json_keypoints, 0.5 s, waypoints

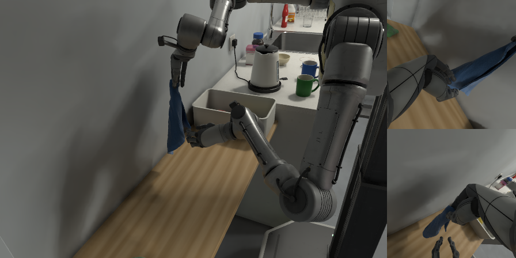R 600 140 382, 12 19 -97, 53 -84 -10, 0, tips 18 47 133, 18 63 136, 6 57 134, -11 55 131. L 532 147 204, 75 -57 -33, -55 -82 17, 20, tips 16 -33 134, 25 -69 135, 7 -69 135, -11 -70 131. Camera 139 1014 818, 35 -77 -54, -92 -38 -6
{"right": {"points": [585.6, 117.2, 499.4, 594.9, 148.4, 383.5, 605.5, 131.5, 381.5], "thumb": [18.1, 47.4, 133.2], "index": [18.2, 63.1, 136.1], "middle": [6.0, 57.1, 133.9], "ring": [-11.0, 54.5, 131.3]}, "left": {"points": [442.7, 216.2, 243.9, 521.3, 130.9, 207.1, 543.5, 163.7, 200.3], "thumb": [15.7, -33.0, 134.2], "index": [24.9, -69.5, 135.4], "middle": [6.6, -69.3, 135.2], "ring": [-11.3, -70.0, 131.2]}}

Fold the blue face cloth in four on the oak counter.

{"right": {"points": [585.5, 117.3, 499.5, 594.9, 148.5, 383.6, 605.5, 131.6, 381.6], "thumb": [21.1, 76.4, 118.2], "index": [21.0, 40.4, 126.7], "middle": [6.0, 50.5, 131.0]}, "left": {"points": [470.9, 195.4, 242.1, 549.1, 109.6, 205.3, 571.9, 143.2, 198.3], "thumb": [15.7, -31.9, 134.5], "index": [24.9, -69.6, 135.5], "middle": [6.6, -69.6, 134.9], "ring": [-11.4, -70.3, 131.3]}}
